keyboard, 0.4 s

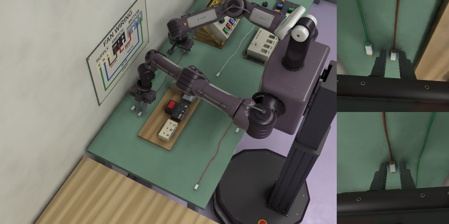R 47 1647 1491, 17 94 29, -87 1 50, 22. L -163 1647 1123, -17 94 -30, 87 0 -50, 22. Base. Camera 1667, -2 83 56, 100 2 0

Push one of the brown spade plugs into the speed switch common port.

R> d2 f7 w2 j1 L> a1 f6 s3
